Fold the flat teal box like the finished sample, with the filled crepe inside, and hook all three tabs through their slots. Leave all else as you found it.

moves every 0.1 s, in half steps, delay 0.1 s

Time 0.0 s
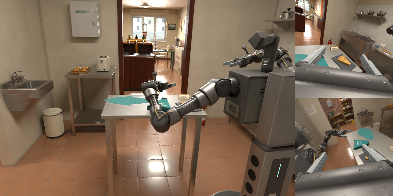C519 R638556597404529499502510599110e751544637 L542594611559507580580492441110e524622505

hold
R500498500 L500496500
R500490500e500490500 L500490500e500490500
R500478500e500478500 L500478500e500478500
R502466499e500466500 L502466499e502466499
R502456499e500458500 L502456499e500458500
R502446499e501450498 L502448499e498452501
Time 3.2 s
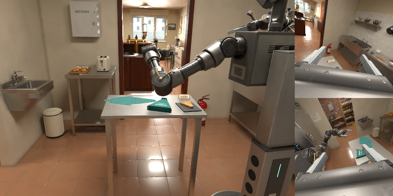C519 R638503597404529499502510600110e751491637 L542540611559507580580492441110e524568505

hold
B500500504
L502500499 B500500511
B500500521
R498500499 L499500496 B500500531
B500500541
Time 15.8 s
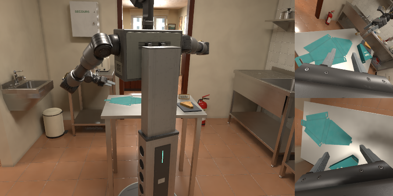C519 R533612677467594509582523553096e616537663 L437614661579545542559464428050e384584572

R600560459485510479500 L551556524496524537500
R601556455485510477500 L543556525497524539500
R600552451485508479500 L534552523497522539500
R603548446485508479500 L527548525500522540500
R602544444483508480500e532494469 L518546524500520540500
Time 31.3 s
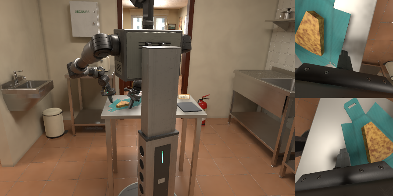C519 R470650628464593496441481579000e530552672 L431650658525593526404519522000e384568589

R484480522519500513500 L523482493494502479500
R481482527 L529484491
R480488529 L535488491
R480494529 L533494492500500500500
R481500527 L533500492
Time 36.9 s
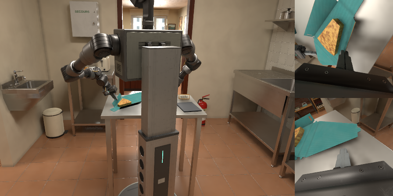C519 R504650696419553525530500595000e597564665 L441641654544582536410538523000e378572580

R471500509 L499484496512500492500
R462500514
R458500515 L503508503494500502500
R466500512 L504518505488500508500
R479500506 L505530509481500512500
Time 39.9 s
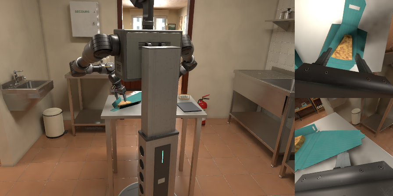C519 R494650699419553525530500595000e589566667 L453639642518594529414500552072e387567594

L499538504500498500500
L502542506500498500500
L504544505
L504538505
L501528504
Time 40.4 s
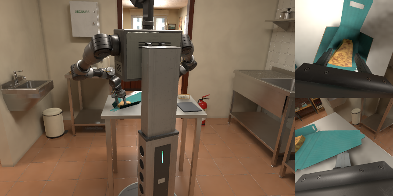C519 R494650699419553525530500595000e589566667 L453650644518594529414501550069e389573591

R499500498 L501520504
R500498485500498500500 L501512502
R497498470500496500500
R496494453501496504500e511498497
R491486442502498508500
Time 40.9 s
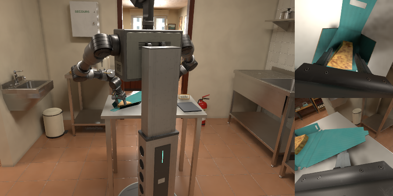C519 R494649694418552524528500596000e591565667 L453652644517594530414500550069e390574590

R489470449502500508500
R486458460502500508500
R485452471503500510500
R482454474503498510500
R479456473503498510500
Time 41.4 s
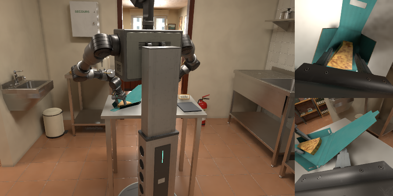C519 R491641684415546526529500596000e594565666 L453652644517594530414500550069e390574591

R479458471503500510500
R477462467503500510500
R474466464500500508500
R472470463502500508500
R471474461502500508500
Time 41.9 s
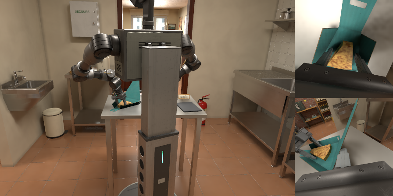C519 R486631676412539526528500596000e596565665 L453652644517594530414500550069e390574591

R470478457502500508500
R472484456e482518497
R470488455501498504500e477518499
R470494455
R471500452
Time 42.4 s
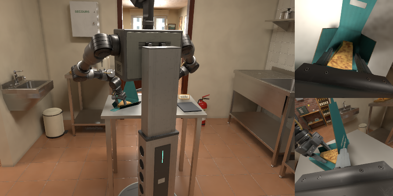C519 R479626664410535526528499596000e593569664 L453652644517594530414500550069e390574591

R472502454
R476504463
R485504477
R500504500
R514502527
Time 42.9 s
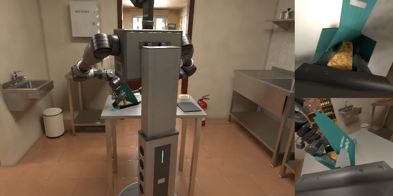C519 R473626655410534526528499596000e588575662 L453652644517594530414500550069e390574591

R531502555
R540506571
R545514578e531462512
R545522578e523470508 L502506499
R542530577e516478506 L499492496496500501500
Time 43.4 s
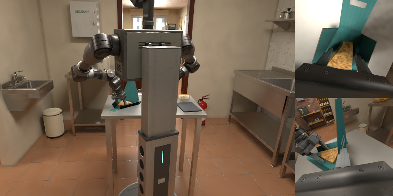C519 R483629672410534526528499596000e595567664 L453652644517594530414500550069e390574591

R537530572 L497472489494500502500
R514516560 L489444478491500505500
R492498548 L483428465486500508540e491432540
R477488540 L471446444477500513500e494414550
R477486540 L460474429470500518500e497416547
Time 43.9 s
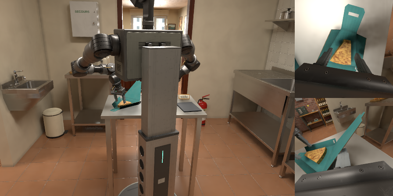C519 R486632686410534526527500596000e595565665 L451641639513597522414500550069e388567595

R481490533 L458494431470500518500e502436535
R487494525 L468498449477500513500e503454524
R491496513 L481498472e504474513
L493500490495500504500e502490506
Le503496503
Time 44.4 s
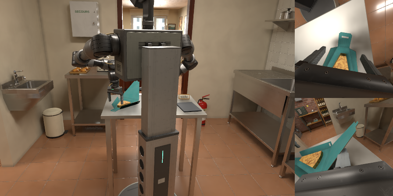C519 R482630692410534526527500596000e591564668 L444639627503600505414501550109e388552602

hold
L500500500
R498502501 L499504498500498500500
R492500502500498500500 L501512498498496501500e506500505
R485500507498494501500 L501526498496494501500e512496511
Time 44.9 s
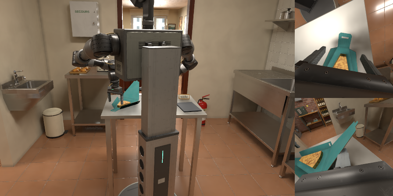C519 R482630692410534526527499596000e590564668 L444640626503600504413500550109e389552603

R478498511498490501500 L500536500495490504500e519504513
R478500511500490500500 L500538500495490504500e519516507
R482500510500492500500 L502530499497492503500e516518504
R485496498 L503520503498494501491
R487484483 L508508514
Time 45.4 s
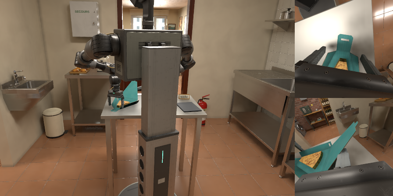C519 R477630694408534519521500598000e586563669 L444648626500600500410500543109e392554605

R483470465 L510500518
R477460453
R472454442
R468458435
R464466429
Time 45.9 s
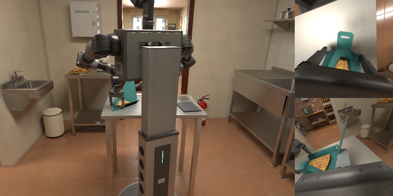C519 R472621684408534519521500598000e586561670 L445648629500600500409500542100e395555606

R463474428e478508503
R468482435e476508503
R476488447
R484492467
R493496485
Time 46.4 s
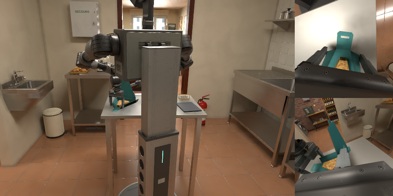C519 R464616668408535519521500598000e581563671 L445648629501600500409500542100e395555606

hold
hold
hold
hold
R503500510
R505502517 L500500500500500500490
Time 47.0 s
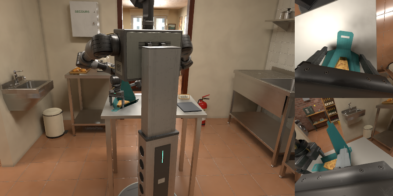C519 R464616667408534519521500598000e581563671 L445648629501600500409500542100e395555606

R507502515 L500500500500500500460
L500500500500500500460
hold
hold
hold
